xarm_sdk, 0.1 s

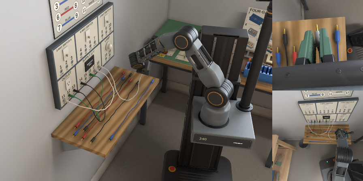R -248 -399 99, -68 19 -71, 21 98 6, 11. Base. Camera 1388 -236 1213, -78 -10 -62, -15 99 3
arm.set_servo_cartesian([-247.9, -399.4, 98.5, 174.7, -44.9, 171.6])
arm.set_gripper_position(100)
base.move(0.0, 0.0, 0.0)

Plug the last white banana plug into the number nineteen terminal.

arm.set_servo_cartesian([-242.9, -402.9, 117.0, 176.3, -40.9, 178.0])
arm.set_gripper_position(0)
